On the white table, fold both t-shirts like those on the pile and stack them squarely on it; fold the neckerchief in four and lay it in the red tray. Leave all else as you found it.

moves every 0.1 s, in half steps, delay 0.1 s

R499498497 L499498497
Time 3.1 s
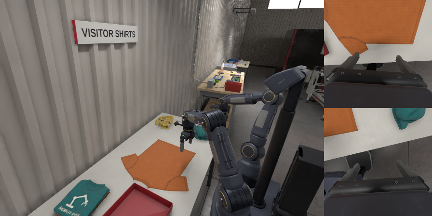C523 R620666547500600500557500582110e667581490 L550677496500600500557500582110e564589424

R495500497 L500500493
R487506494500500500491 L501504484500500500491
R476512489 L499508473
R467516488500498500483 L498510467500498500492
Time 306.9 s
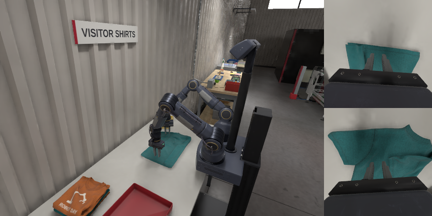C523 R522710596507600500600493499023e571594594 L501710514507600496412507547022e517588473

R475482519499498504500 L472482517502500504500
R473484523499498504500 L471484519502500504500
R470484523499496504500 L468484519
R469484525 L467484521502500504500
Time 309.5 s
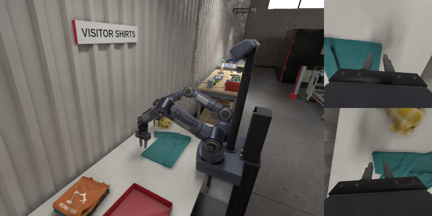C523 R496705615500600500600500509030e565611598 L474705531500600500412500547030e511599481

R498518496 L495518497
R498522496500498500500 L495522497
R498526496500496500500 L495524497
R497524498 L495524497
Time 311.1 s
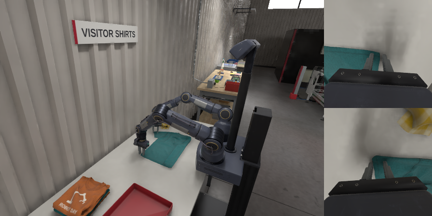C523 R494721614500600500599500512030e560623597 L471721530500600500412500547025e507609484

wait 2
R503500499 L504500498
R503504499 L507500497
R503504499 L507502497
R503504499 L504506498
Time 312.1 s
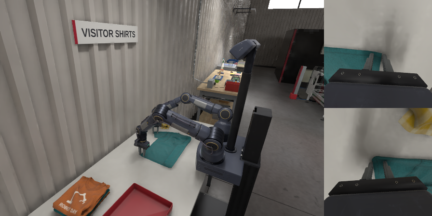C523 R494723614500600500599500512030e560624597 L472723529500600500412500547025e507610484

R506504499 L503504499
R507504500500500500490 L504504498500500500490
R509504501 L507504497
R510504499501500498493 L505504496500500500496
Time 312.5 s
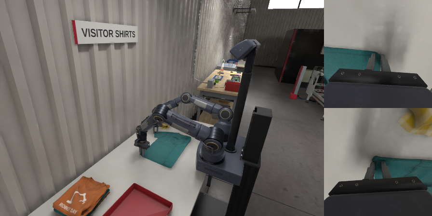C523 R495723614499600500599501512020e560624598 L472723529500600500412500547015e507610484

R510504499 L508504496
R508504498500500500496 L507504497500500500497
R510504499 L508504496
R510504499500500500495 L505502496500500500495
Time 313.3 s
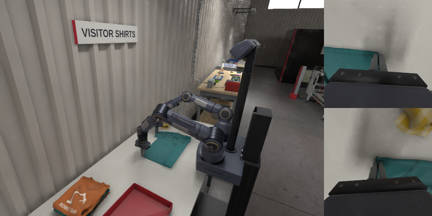C523 R497723615500600501599500513004e561621599 L474723528500600500412500547003e507609483

hold
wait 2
R505498496 L504502498
R507494497498502499500 L505500496
R508486496498504499500 L505496496
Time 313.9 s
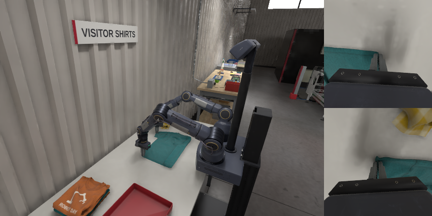C523 R498723614500600500599500512004e562621599 L474723528500600500412500547003e507608483

R508480496 L505492496
R510474492501504498500 L507486497
R512470493501506498500 L507484497498498499500
R514466493499506497500 L507484497
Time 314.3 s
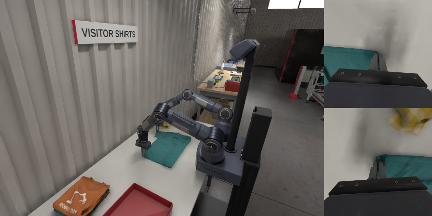C523 R499718613501600500600499508004e563616598 L475721527501600500412501547003e508606483

R517464492499506497500 L507482497499500497500
R520464492499508497500 L508482496
R521464490499508497500 L508482496499500497500
R522464488499508497500 L509482494
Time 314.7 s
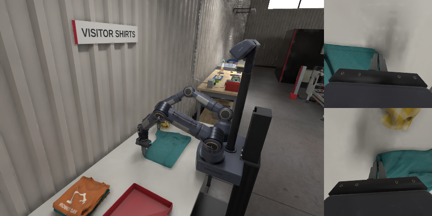C523 R503710612503600500600497503004e565608598 L476717527502600499412502547003e509604482

R522466488499508497500 L511484495498500499500
R522468488499508497500 L511486495498500499500
R522470488499510497500 L511486495
R523470487500512500500 L511486495
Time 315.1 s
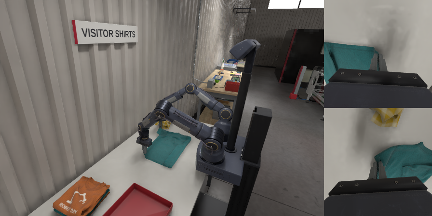C523 R507704609505600499600495497004e569601597 L478714526503600498412504547003e510601481

R526472486502512501500 L512486493
R528472487502516504500 L512488493502500504500
R529472486503518507500 L512488493503500507500
R529472486502520508500 L514488493504500508500
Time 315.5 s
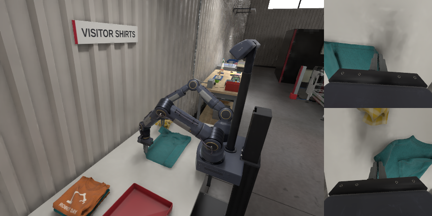C523 R513698606502600500599498486004e574592595 L480712524501600499412501547003e512598480

R530474484502520508500 L516488491504500508500
R531474482502520508500 L516490491504500508500
R533476483502520508500 L513490492504500508500
R533478483502520508500 L514490490504500508500
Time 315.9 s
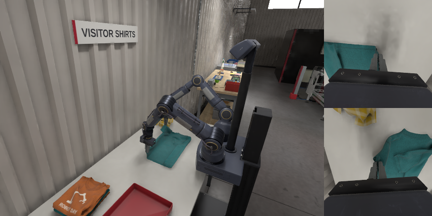C523 R519693603495600502596505471004e580583592 L482710523495600503412495547003e514592478

R533480483502520508500 L516492491504500508500
R533484483503520507500 L516494491503500509500
R533488483504520508500 L516496491503500509500
R533492483505518511500 L516496491505500511500
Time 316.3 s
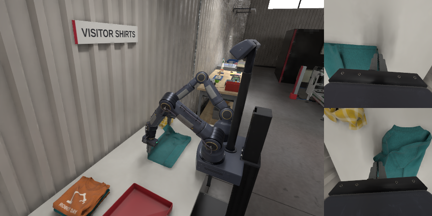C523 R525690600490599505590511457004e586575588 L485709521489599505412488546003e518588478

R534496482507518512500e522474478 L516498491507500512500
R534500482508518513500e514478471 L516500491506500513500
R532504485511518512500 L514500493507500514500
R533508483511518512500 L517502492509500516500
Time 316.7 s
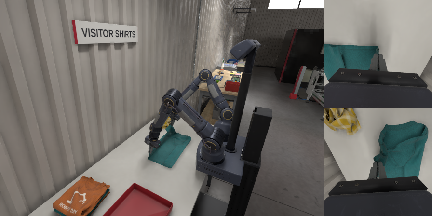C523 R532690596482598513582522447004e589570580 L488709519480597510414477546003e523583482

R531510482511518512500 L517504492509500516500
R533514483511516512500 L520508492507500514500
R533516483513516513500 L517504492507500514500
R533518483512516515500 L517504492507500514500
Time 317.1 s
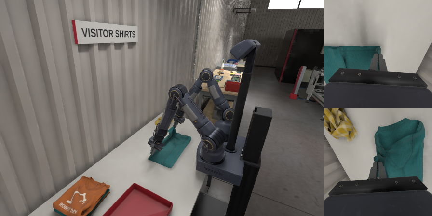C523 R539693592475594523572534440004e586568564 L492710518470594516417466544003e534581501

R531518482510516514500 L513502492507500514500
R527518484509514511500 L510502492507500514500
R523518487509514508500 L509504494506500513500
R522518488507512507500e476532436 L508504496504500512500
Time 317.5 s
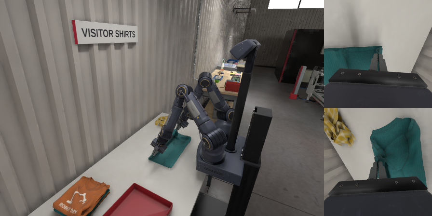C523 R544697589470590533562544435004e579573542 L494711516461590521421456542003e544586518

R520516492506510509500e482528452 L508504496503500509500
R513512494506506506500e486524464 L508504496503500507500
R511508495504504505500e490518472 L505502496504500505500
Re494510484 L504500498
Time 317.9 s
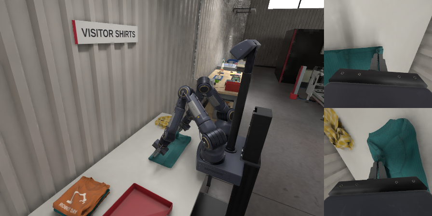C523 R547700588468587538556549433004e576578533 L495712516456587523423450541003e547591525

hold
R503500499
hold
hold
hold
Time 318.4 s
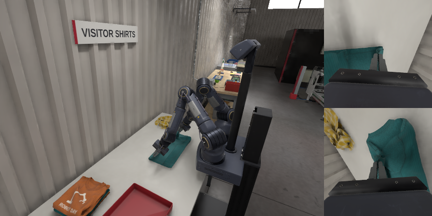C523 R548700588468587538556550433004e576579533 L496712516456587524423450541003e547591525

hold
L502500501
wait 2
L503498499
hold
Le487492487
Le471482464
Le461476450
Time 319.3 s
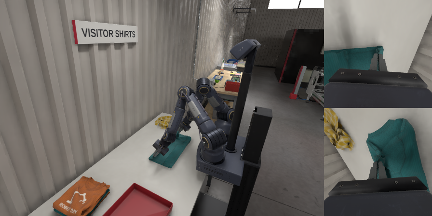C523 R548700588468587538556550433004e576579533 L496712516456587523424450541003e544589522

Le459478446
Le460480445
Le463486447
Le467490449
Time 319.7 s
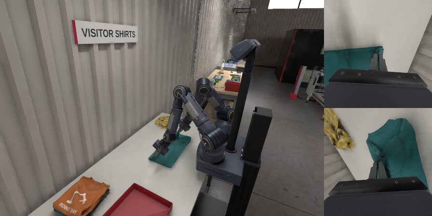C523 R548700588468587538556550433004e576579533 L496712516456587523424450541003e537585511

R501500498500502500500 Le473494461
R503502499502502501500 L503498499502500501500
R503506499503504502500 L504500498502500504500
R504510501503506502500e489516488 L505500496503500507500
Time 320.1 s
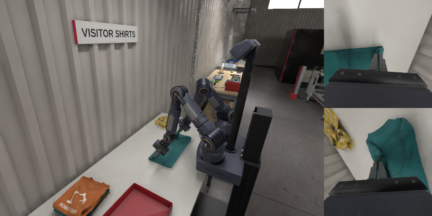C523 R548701588468586539554551433004e575580531 L496712515455586524424449540003e533584506

R503514502503508502500 L507500497503500507500
R504516501505508503500 L507500497504500508500
R504518501507508504500 L507502497503500509500
R504518501507508504500 L508502496503500509500
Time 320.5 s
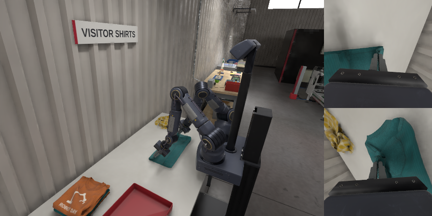C523 R548705588469584544549554432004e572586525 L497713515450583526427444539003e533587509

R506518502505510503500 L508504496504500508500
R504518501504508505500e486532478 L508504496504500508500e483518501
R506520499504508505500e487530484 L508506496504500508500e483518501
R507520500505506503500e486530486 L508506496504500508500
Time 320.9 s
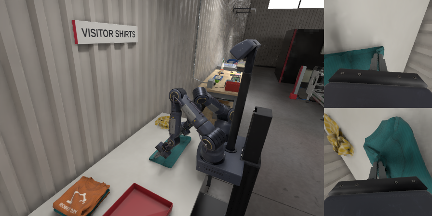C523 R549709588469582549543558431004e569593520 L498714514446579529430439537003e531590510

R506520502503504502500 L507508497503500507500
R504520501503504502500 L507510497503500507500
R506518499503506502500 L508512498504500505500
R507514497 L507510497504500505500e484522499
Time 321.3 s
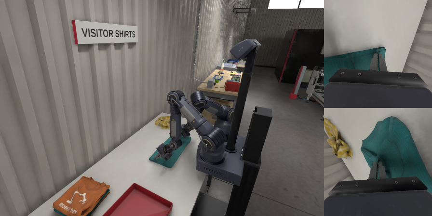C523 R550713588470580552540560431004e566600517 L499716513443576531433435536003e528596513

R506512499502504501500 L507508497e483518493
R504510501502504501500 L504506498501500503500e483514489
R503506499 L503504499501500503500e487508491
hold
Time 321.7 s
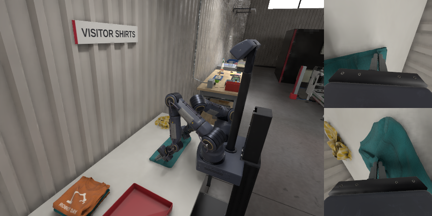C523 R550716588471579554538561431004e566603515 L500718513441574531434433535003e525598511

hold
hold
hold
R503496499 L502498501
R506494499498500499500
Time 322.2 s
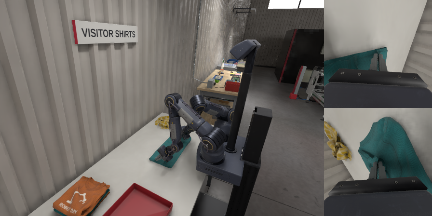C523 R550715588471579554538561431004e566603515 L500718513441574531434433535003e525599511

R509490497495500497500
R512490493492500497500
R514492493492500497500
R516494491492500494500
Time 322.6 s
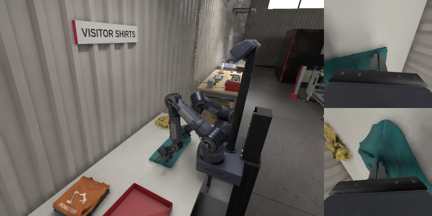C523 R552714587472582550540557428004e567597519 L500718513441574531434433535003e525599511

R517498489492500494500 L502498501501500498500
R518504491491500496500
R520508492491500496500 L502498501498500499500
R518510491489500495510 L503498499498500499510
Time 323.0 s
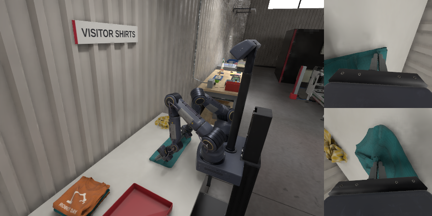C523 R556714585475586544542551425004e566593525 L500718513442575531434434535003e525598510

R513508492490500493504 L503498499498500496505
R508504496490500493511 L503498499495500489512
R504500498489500495500 L502498501493500488500
R503500499489500495500 L503496499493500486500
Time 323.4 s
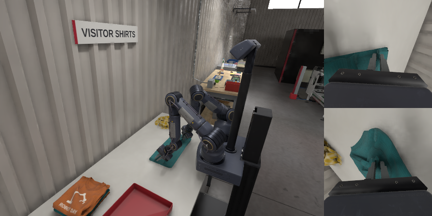C523 R557716583479590538544543421014e566589534 L500718513446579529430439537013e526594508

R503500499489500495500 L504498498491500484500
R504500498488500492515 L504498498491500484511
R505500496488500492500 L506498499491500484500
R506500494487500494500 L509498497491500484500
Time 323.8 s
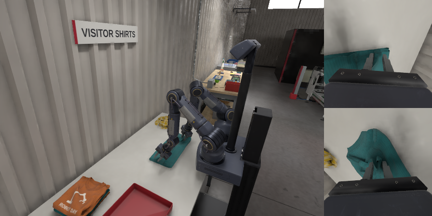C523 R558716583484594530546534418026e567585544 L501718513456587523423450540026e528589505

R510500492487500494500 L513498494492500483500
R515502488486500493500 L517500492492500483500
R517502485486500493500 L519500489491500484500
R517502485486500493500 L522500488491500484500
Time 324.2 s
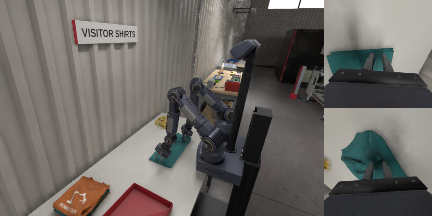C523 R560716581489597520547523415026e568582554 L504718511467593518418462543026e529585502

R518502483486500493500 L522500488491500482500
R514500486486500493500 L521502490491500482500
R512500489487500491500 L517500492491500484500
R507498493488500492500 L514498493493500486500
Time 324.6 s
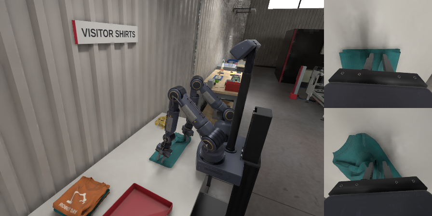C523 R563717578495599510548511413026e571581564 L508718509479597511414476545026e530584499

R503492495491500496500 L509490494495500489500
R502484497492500497500 L507484493495500489500
R503476495495500497500 L506476494496500492500
R503472495495500497500 L505470496496500492500
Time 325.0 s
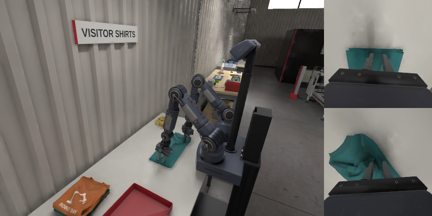C523 R563714577498600504549505413026e575578569 L509715508486599507413484546026e531581496

R502470497495500497500 L505466496496500492500
R501470498495500497500 L502468497497500493500
R499476497497500498500 L501476498496500495500
R501484498 L501484498498500496500
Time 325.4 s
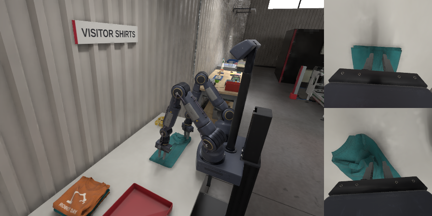C523 R563708577500600501549501413026e581573570 L509709508491599505412490546026e534576492

R501492498498500499500 L501490498
R503496499
hold
hold
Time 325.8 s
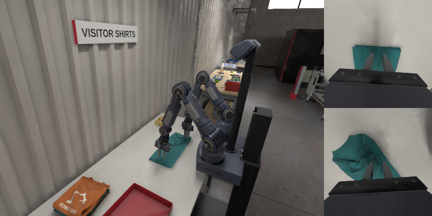C523 R563707577500600500549500413026e582572571 L509708507492600505412491546026e535575492

R501498498500496500500 L500498500500502500500
R499496494500492500500 L498496499500504500500
R498494492499488502500 L496494499498508499500
R498494492499484502500 L493494500498508499500
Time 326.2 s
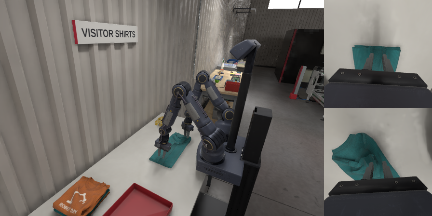C523 R563706576500600500555500416026e582572571 L508707507493600504414492550026e535575491

R497492491500478500500 L490492501498510499500
R496490488500474500500 L488492499498514499500
R496490485500470500500 L488490499498514499500e491500482
R495490482500468500500 L490490501498514499500
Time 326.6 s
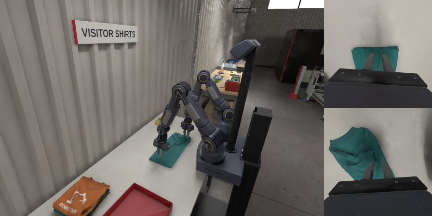C523 R562705573500600500568500427026e583571570 L506706508494600504418493557026e534575488

R493490481500468500500 L488490499498516499500
R493490481500468500504 L487490501500516500504
R493490481500468500500e506496502 L489490502498516499500
R494490479500468500500e505496503 L492492502498516499500
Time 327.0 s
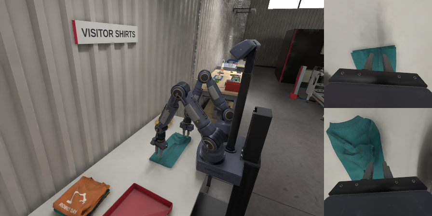C523 R560703569500600500584500445026e585570569 L503704508495600503425494566026e532575485

R494492479500470500500 L492492502498514499500
R493492478499470502500 L490492501498514499500
R493492478499468502500 L492492502498516499500
R493492478500468500500 L492492504498516499500
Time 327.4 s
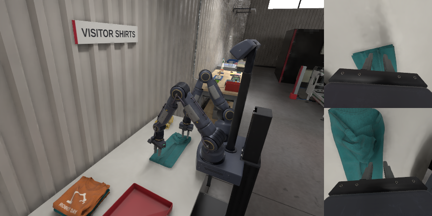C523 R559701565500600500594500466030e585569569 L501703508496600502433496574030e532575483

R493492478500468500500 L493492503499516497500
R493494478500468500500 L494494501499514497500
R492494476500468500500 L494494501498514499500
R492496476500470500500 L496494502498516499500
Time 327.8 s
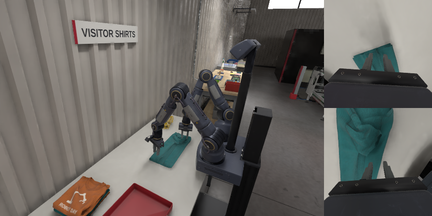C523 R557700560500600500599500489030e585569568 L499701509498600502442498581030e530575482

R492496476500470500500 L496496502498516499500
R492496476500468500506 L496496502498516499506
R492498476500468500500 L497496501498514499500
R491498474499468502500 L499498502498514499500
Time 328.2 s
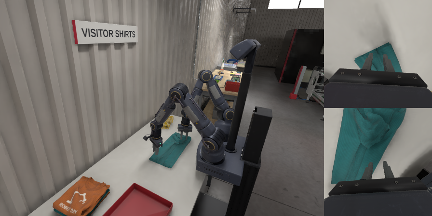C523 R554699555500600500599500512030e584569567 L498701509500600501452499587030e530576481

R492498473499468502500 L498498503498514499500
R492498473502468501500 L499498502499514497500
R490500472502468501500 L499498502501514498500
R490500472501468503500e491506496 L501500503501512498500
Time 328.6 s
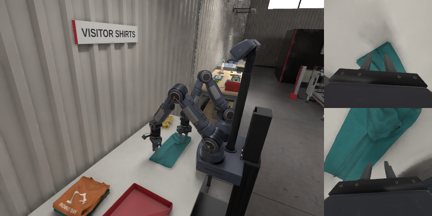C523 R552699549499600500593501536036e583570565 L497701510501600500461500592036e528577480

R490498472501468503500e491506496 L502498504501512498500
R490498472503468502500e490506493 L502498504499514497500
R489500469503468502500e489508491 L501498503499514497500
R489500466501466503500e489508488 L502500504501512498500
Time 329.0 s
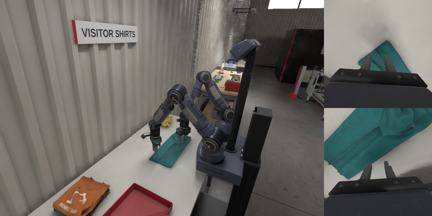C523 R549699543497600502582501557036e581571563 L497701510503600500470501595036e527577479

R489498466501468503500e489506488 L502500504501512498500
R487498465502468501500e488508489 L502498504501514498500
R488500468502468501500 L502498504501514498500
R487500465501468503500 L504498505501512498500
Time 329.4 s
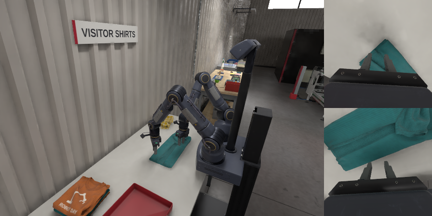C523 R546699536496600502566501575036e578573560 L497701511504600501480500598036e526578478

R487500465501468503500 L503498507499512497500
R487500462501466503500 L504498508499512497500
R486500464502468501500 L504498508501512498500
R487502462502468501500 L506498506500514500500
